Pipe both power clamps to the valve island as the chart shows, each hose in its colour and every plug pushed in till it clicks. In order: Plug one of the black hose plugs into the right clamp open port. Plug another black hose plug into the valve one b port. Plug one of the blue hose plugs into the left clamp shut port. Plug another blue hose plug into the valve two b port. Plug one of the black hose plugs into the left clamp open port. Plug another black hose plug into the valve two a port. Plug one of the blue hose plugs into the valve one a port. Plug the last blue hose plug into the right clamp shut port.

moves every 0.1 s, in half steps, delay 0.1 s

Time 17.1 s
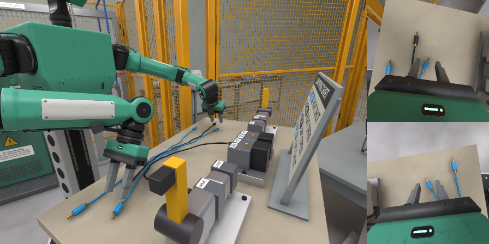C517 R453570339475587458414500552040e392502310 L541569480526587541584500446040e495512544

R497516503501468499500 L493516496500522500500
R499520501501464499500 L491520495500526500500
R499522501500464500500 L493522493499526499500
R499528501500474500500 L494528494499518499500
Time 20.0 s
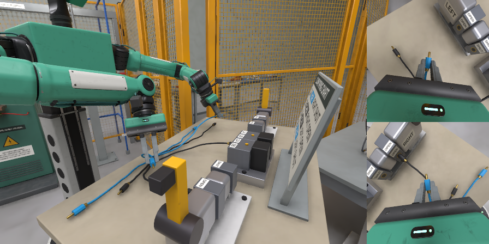C517 R476558358517588455405503470014e404493315 L543559469548587509521499402014e493504554

R568498554501466496500 L517496456497538500500
R568500554501466496500 L519496454499540499500
R568498554501466496500 L519498454499540499500
R568498554501466496500 L519500454497538500500
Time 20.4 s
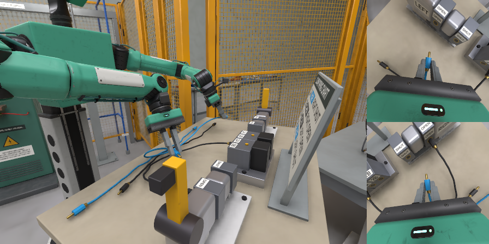C517 R492558370530588462416505446014e414492323 L548558460548587494491499400014e495503552

R568498554503466497500e538500539 L520502456497538500500
R568500554503466497500e533496535 L522506457499538499500
R569504549501464496500 L523514461499538499500
R570512545501466496500 L523520464500538500500
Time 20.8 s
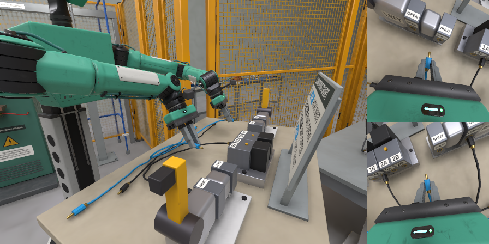C517 R508559382540587472433507426014e422492331 L553560450544587480463498407014e496503548

R564528531503476497500 L522524471500528500500
R554542516503486497500 L519530477499516499500e508508474
R534536502 L512524487499508499500
R514522494501498499500 L504510493
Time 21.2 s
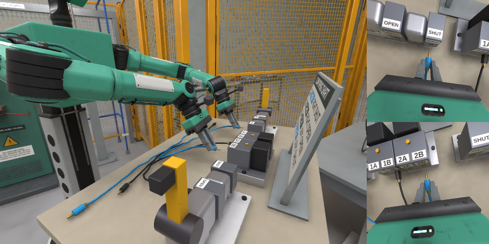C517 R521565387545587479445509417014e428496339 L558566445540587472447498415014e498505544

R501512493 L499504499
R498502496
hold
hold
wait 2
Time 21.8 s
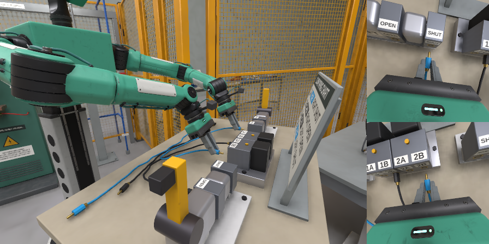C517 R524568386546587480446509416014e428498340 L559568444540587471446497416014e498506543

hold
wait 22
R506498497 L504498493
R514500494500502500500 L510500487500498500500
R515500493 L512498487
